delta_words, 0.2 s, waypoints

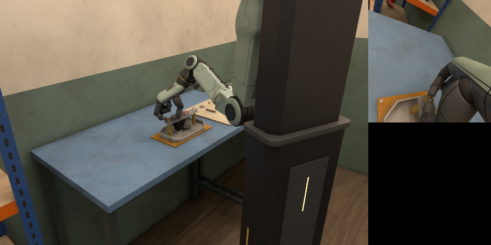R -78 512 1188, 0 100 0, -99 0 -10, 4, tips 23 39 128, 25 70 130, 8 54 76, -13 51 67. Base. Camera 593, -1 40 91, 100 2 0

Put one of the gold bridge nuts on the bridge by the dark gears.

R down 1 cw 3 close 4t501505498i501495498m500499500r500499501 B500500500
